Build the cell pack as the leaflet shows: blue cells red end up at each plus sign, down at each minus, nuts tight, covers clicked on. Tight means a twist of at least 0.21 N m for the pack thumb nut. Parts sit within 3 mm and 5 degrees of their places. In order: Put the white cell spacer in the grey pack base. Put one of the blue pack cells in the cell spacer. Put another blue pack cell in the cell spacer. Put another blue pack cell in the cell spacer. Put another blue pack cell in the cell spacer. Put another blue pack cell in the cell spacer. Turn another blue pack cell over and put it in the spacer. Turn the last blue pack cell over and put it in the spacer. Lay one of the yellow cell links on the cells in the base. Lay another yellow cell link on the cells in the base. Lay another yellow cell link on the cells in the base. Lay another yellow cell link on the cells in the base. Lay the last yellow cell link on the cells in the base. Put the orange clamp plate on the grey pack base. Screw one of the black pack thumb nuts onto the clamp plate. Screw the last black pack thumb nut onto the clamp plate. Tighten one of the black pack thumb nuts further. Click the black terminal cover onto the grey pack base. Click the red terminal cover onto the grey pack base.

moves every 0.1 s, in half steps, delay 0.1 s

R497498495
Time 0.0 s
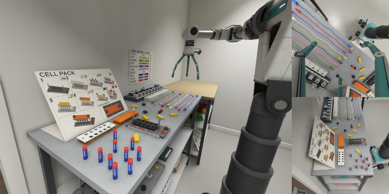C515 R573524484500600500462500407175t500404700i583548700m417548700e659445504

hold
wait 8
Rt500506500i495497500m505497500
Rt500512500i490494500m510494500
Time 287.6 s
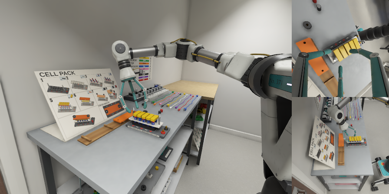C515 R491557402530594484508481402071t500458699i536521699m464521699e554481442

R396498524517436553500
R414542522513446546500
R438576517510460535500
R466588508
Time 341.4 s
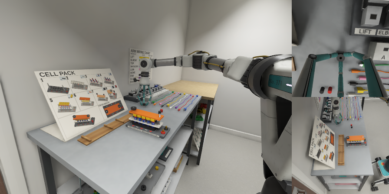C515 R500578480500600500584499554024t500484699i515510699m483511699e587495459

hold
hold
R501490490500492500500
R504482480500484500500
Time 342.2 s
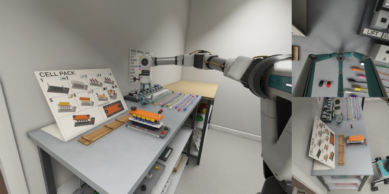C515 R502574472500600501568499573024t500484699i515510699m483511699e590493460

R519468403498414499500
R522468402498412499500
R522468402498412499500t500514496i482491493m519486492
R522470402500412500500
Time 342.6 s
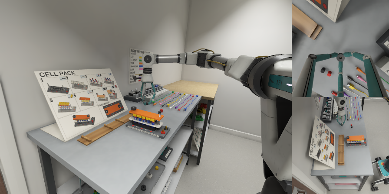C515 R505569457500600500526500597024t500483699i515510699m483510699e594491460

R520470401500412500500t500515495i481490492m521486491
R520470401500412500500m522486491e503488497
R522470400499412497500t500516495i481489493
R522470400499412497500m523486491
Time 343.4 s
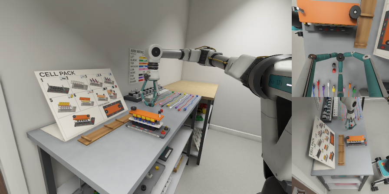C515 R511561428500600500438500579023t500483699i515509699m483510699e594488460

R520474401500412500500e481484494
R520474401500414500500e474480490
R521474400500412500500
R522474402498412499500
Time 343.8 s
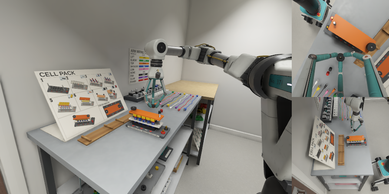C515 R514557411500600500406500535023t500483699i515510699m483510699e589485458

R522474402498412499500
R521476404498414499500e462486486
R520480408500418500500e459482483
R517484417500428500500
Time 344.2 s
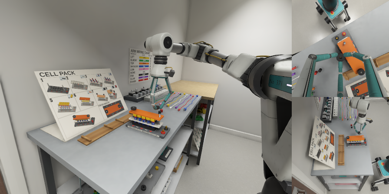C515 R517553396500600500401500487023t500483699i515510699m483510699e582482456

R515492438500446500500
R510500459500464500500
R505504478
R504502489498492499500
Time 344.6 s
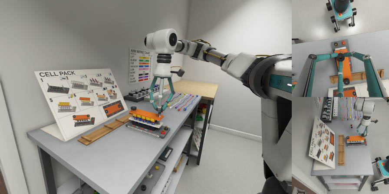C515 R519552388500600500407500463023t500483699i515510699m483510699e578481454

hold
hold
R501498498500500500500
hold
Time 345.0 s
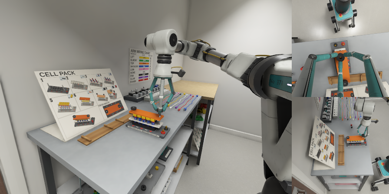C515 R519553387500600499408500462023t500483699i515510699m483510699e578481454

hold
hold
R501500498
hold
Rt499517494m524484489
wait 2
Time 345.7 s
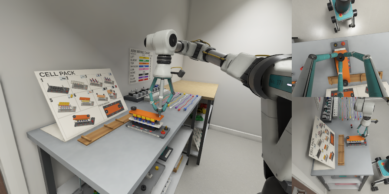C515 R519553387500600499408500462023t500483699i515510699m483510699e578481454

hold
Rt499517494m525484489
Rt499518494
Rt499518493i479488491m526483488
Rt499519494i478488491
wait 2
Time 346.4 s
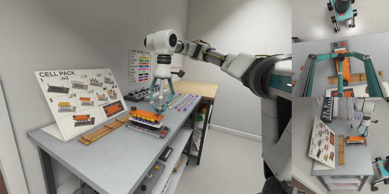C515 R519553387500600499408500462023t500483699i515510699m483510699e578481454

R503498497
R504500495502500501500
R506504495
R504508495t499519493i478487491
R503512497
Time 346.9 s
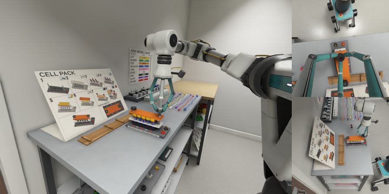C515 R519553387500600500408500462023t500483699i515510699m483510699e577481454

R501514496t499519494
R501514498t499519494
R501512496t499519494
R501510498t499519494
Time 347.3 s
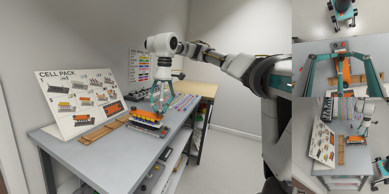C515 R519556387500600500408500462023t500483699i515509699m483510699e577482454

Rt499519494
Rt499519493i479488491m527483487
Rt499519493
Rt499519493m526483488
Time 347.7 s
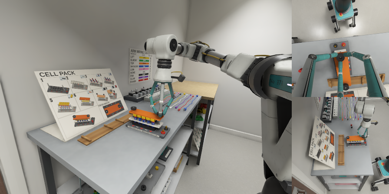C515 R519557387500600500408500462023t500483699i515509699m484510698e577483454

Rt499519493
R501498496500506500500t499518494i480489492m524484489
R501498496500544500500t499516495i482490493m522485490e506494500
R501498496500588500500t499515495i484491494m521486491
R501498496500624500500t499514496i484492495m519486492e508482496
R501498496500638500500t499514496i485493495
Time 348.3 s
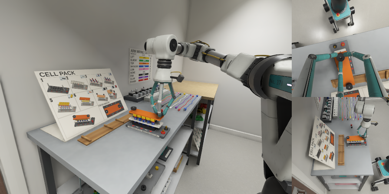C515 R519557387500600500402500480023t500483699i516509699m484510698e577482454

R501498496500644500500t499514496m518486492
R501498496500646500500t499513496i485494495m517486493e509486499
R501498496499646502500t499513496
R501498496499646502500t499513496i486494495e510480495
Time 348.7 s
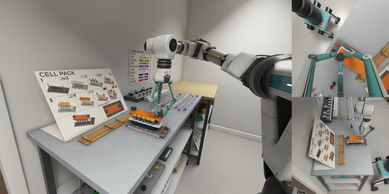C515 R519557387500600500422500562024t500483699i516509699m484510699e578478453

R501498498499646502500
R501498498500646500500
R499498497500646500500e508482496
R501498498500648500500
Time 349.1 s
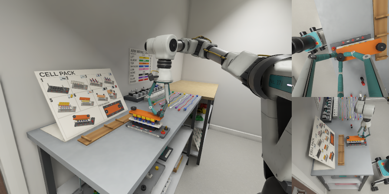C515 R519557387500600500491500600024t500483699i516509699m484510699e578475452

R501498498500648500500e510478495
R501498498500646500500
R501498498500646500500e510478495
R501498498500646500500
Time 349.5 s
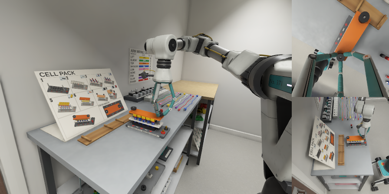C515 R519557387500600500566500575024t500483699i516509699m484510699e579471451

R503498499500646500500e511476493
R503498499501646503500t499512496i486495495m516486493
R503498499502646501500
R503498497500648500500
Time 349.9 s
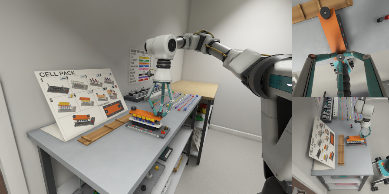C515 R519557387500600500600500504024t500482699i516509699m484510699e580467449

R503498499500648500500e506496500
R503498497499646502500
R503498497499646502500e506504502
R503498497500646500500e505508506
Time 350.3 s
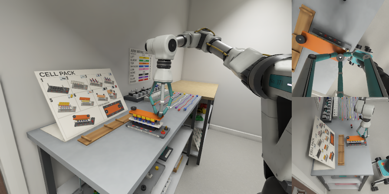C515 R519557388500600500578500438024t500482699i515509698m483509699e580466449

R501498496500646500500
R501498496500646500500
R501498496500646500500e509478492
R503498497500640500500
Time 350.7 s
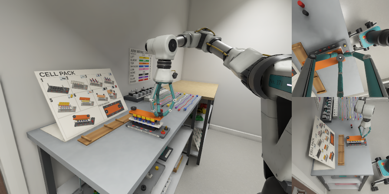C515 R519557387500600500499500400024t500482699i515509698m483509699e581464448

R501498496500602500500
R501498496500558500500
hold
hold
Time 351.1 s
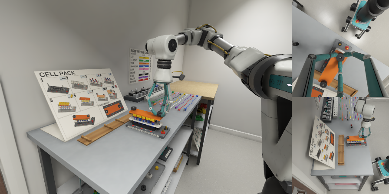C515 R519558387500600500449500414024t500482699i515509698m483509699e581461446

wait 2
Rt500507498i494497498m508493497
R501498498499496502500t500499500i499500500m500500501
R501498498501488503500i501501500m499500500
R501498498502476501500t500499500i501501500m499501500
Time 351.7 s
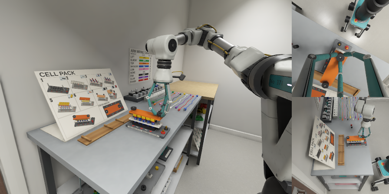C515 R519557387500600500447500415025t500482699i516510699m482510699e581461447

R501498498502438501500t500498500i501501500m499501500
R501498496501396498500t500497500i502501500m498501500e500522513
R501498496501364498500i502501500
R501498498500350500500t500498500
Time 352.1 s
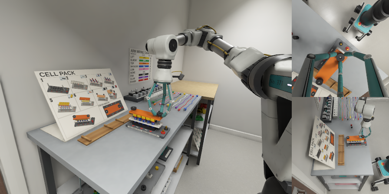C515 R519557387500600500482500402031t500478699i518511699m480511699e581464448

R499498497502346501500t500498500i502500500e499534516
R499498497502344501500i502500500m499501500
R501496496502344501500t500499500
R501496496503344499500e498530514
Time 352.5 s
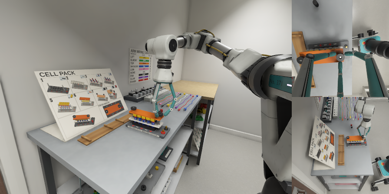C515 R519558387499600500553500415035t500476699i520512699m479512699e580468450

R501498498501344498500
R501498498501344498500e499524510
R501498498500344500500
R501498498502344501500
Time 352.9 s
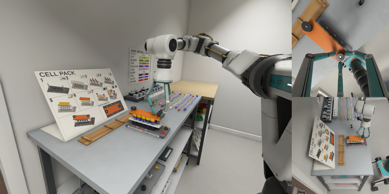C515 R519557387500600500600500496036t500476699i521512699m478512699e579473452

R501498496502342501500e501526511
R501498496502342501500
R501498496500344500500
R501498496501344498500e500524508
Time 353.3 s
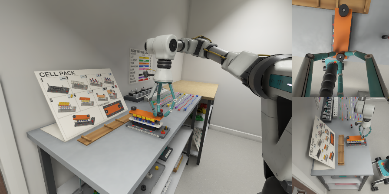C515 R519557387499600500575500566036t500476699i521512699m478512699e578476452

R501498498501344498500
R501498498502344501500e502522507
R501498496500344500500
R503498497500344500500e506518508
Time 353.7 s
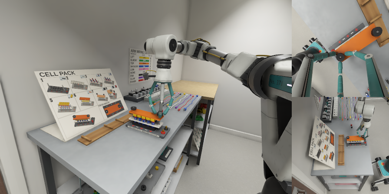C515 R519557387500600500498500600036t500476699i521512699m478512699e577480453

R503498499503344499500
R501498498502342501500
R501498498502342501500e502524507
R501498498500342500500
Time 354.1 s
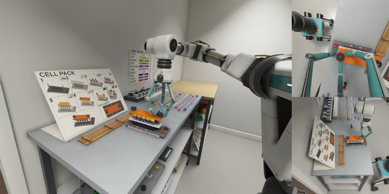C515 R519557387499600500416499554036t500476699i521512699m478512699e577483454

R501498496503344499500e500518506
R501498496503352499500
R501498496503392499500
hold
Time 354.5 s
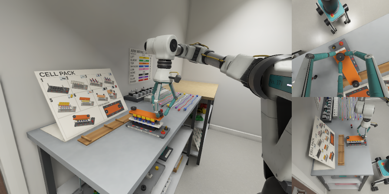C515 R519557387499600500402499483036t500476699i521512699m478512699e576485455

R501498498500476500500
hold
hold
hold
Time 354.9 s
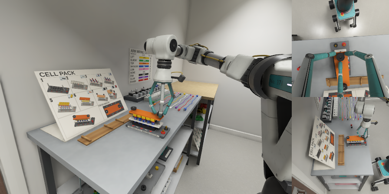C515 R519557387499600500410500457036t500476699i521512699m478512699e576487455

hold
R501498496500502500500t500504500i497498500m504498500
R501498496500504500500
R501496496500508500500t500504500i497498500m504498500
R501496496500510500500t500504500i497498500m504498500
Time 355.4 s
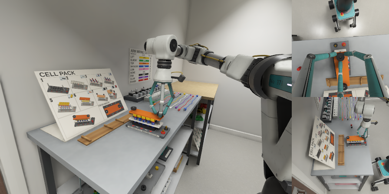C515 R519557387499600500409500459028t500479699i518510699m482510699e576487455

R501496496500518500500t500499500m504498500
R501498496500530500500t500499500i501501500m499500500
R501498496500562500500t500506499i495498499m506496498e508492500
R501498496500598500500t500511497i488494496m512492495
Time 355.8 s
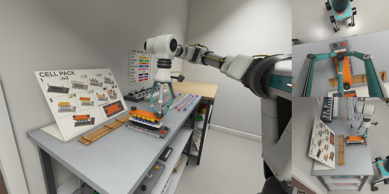C515 R519557387500600500404500473027t500480699i517509699m483511700e576486455

R501498496500626500500t500508498i491495498m510493497e510484501
R501498496500638500500t500508497i490495497m510492496
R501498496500642500500t500509498m511491496
R501498496499644502500t500509497i490495496e511484499
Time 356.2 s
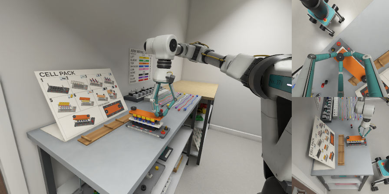C515 R519557387500600500406500534024t500482699i516509699m484511699e576484454

R501498498499644502500i489494496
R501498498499644502500m512490495
R501498496499644502500e509488499
R501498496500644500500
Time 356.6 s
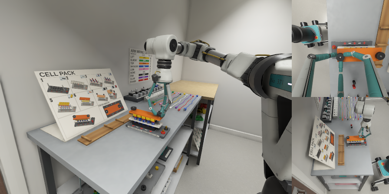C515 R519557387499600500459499591024t500482699i516509699m484511699e577481454

R501498496500644500500e511482499
R501498496498644499500
R501498496499644502500t500510497i486493495m513488495e511480497
R501498496499644502500t500511497i485493495m514487494
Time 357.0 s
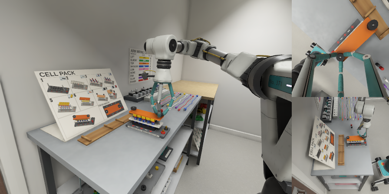C515 R519558387500600500545500589024t500482699i516509699m485511699e578478453

R501498496499644502500t500512496i484492494m515486493
R501498496499644502500e509484497
R501498496499644502500i483492494m515486494
R501498496500642500500e510476495
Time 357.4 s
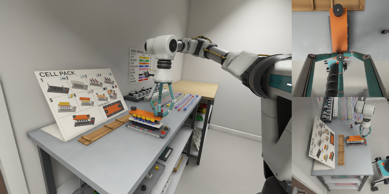C515 R519558387499600500595501530024t500482699i515509699m485511699e578474452

R501498496500642500500
R501498496498644499500
R501498496499644502500e510482495
R501498496499644502500
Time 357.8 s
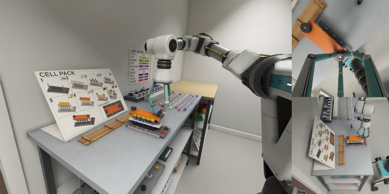C515 R519558387500600500593500462024t500482699i515509699m485510699e579471451

R499496496499644502500e511478493
R499498496500644500500
R499498496500644500500e509474492
R499498497500644500500
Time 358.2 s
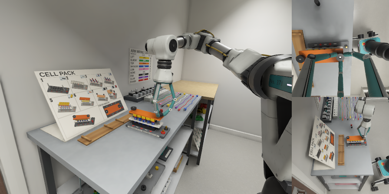C515 R519558387500600500528500404024t500481699i515509699m485510699e580467449

R501498498499644502500e512472489
R501498498499636502500
R501498498499600502500
hold
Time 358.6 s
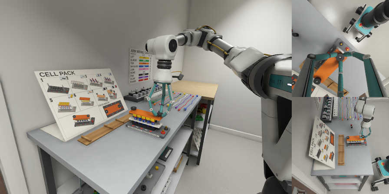C515 R519558387499600500456500410024t500481699i515509699m484510699e581462447

hold
hold
R501498498500502500500
hold
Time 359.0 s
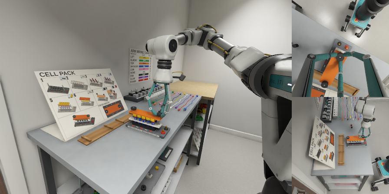C515 R519558387499600500448500415024t500481699i515509699m484510699e581461447

hold
R501498498501498498500t500506498i492496497m507493497
R501498498501496498500t500499500i500500501m500500501
R501498498501488498500i501500500m499500500
R501498498501476498500t500499500i501501500m499501500
R501498498500438500500t500498500i501501499m498501499
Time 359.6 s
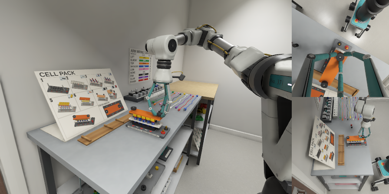C515 R519558387500600500450500414027t500480699i517509699m483511700e580462447

R501498498500396500500t500497500i502501500m498501500e500526513
R501496498500364500500m498501500
R501496498500350500500t500499500
R501496498500346500500i502501500m498501500e499536516
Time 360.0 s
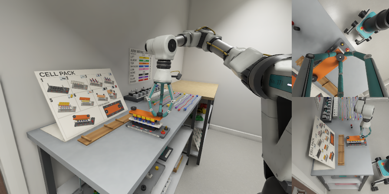C515 R519558387500600500504500400032t500477699i519511699m481512699e580466449

R501498498500344500500
R501498498500344500500t500499500i502501500e500528513
R501498496500344500500m499500500
R501498498500344500500
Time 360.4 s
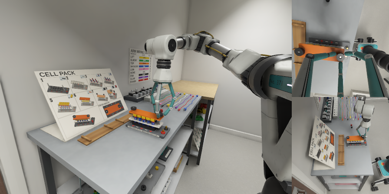C515 R519558387500600500571500430035t500476699i520512699m479513699e579470450

R501498496500344500500e500528513
R501498498500344500500
R501498496500344500500
R501498496500344500500e501526511
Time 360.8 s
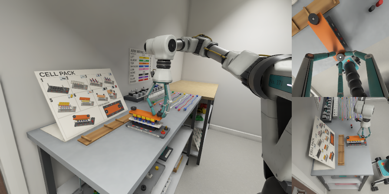C515 R519558387500600500600500508036t500476699i521512699m479513699e578474452

R503498499500344500500
R501498498500344500500e503522509
R501498496500344500500
R501498498500344500500e500522506
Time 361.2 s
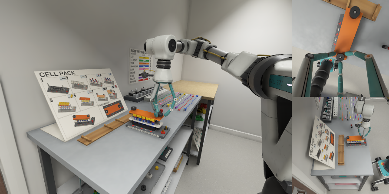C515 R519557387500600500549500587036t500476699i521512699m479513699e577478453

R501498498500342500500
R501498498500342500500e502520507
R503498497500344500500
R501498496500344500500
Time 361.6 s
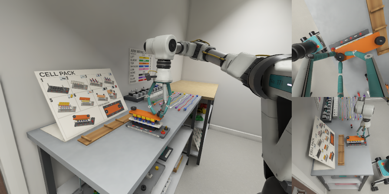C515 R519558388500600500465500594036t500476699i521512699m479513699e577481454

R501498496500344500500e502522507
R501498498500344500500
R501498498501344498500
R501498496501344498500e500518506
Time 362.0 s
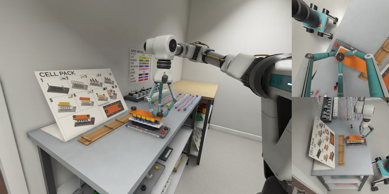C515 R519557387500600500406500535036t500476699i521512699m479513699e576485455

R501498496500350500500
R501498496500390500500
hold
hold
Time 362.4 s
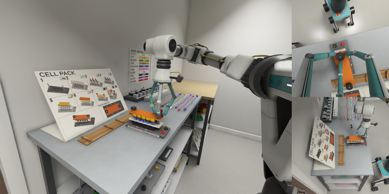C515 R519558387500600500408500461036t500476699i521512699m479513699e576487455

hold
hold
hold
R501496498500502500500t500503500i497498500m504497500
R501496496500504500500
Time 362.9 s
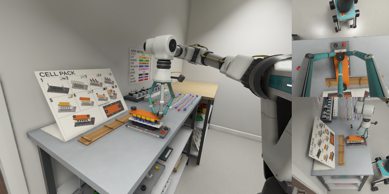C515 R519558387500600500410500456036t500476699i521512699m479513699e576487455

R501496496500508500500t500503500i497498500m504498500
R501498496500510500500t500503500i497498500m504498500
R501498496500516500500t500503501i497498501m504498500
R501498496500530500500t500499501i496498501m499500500
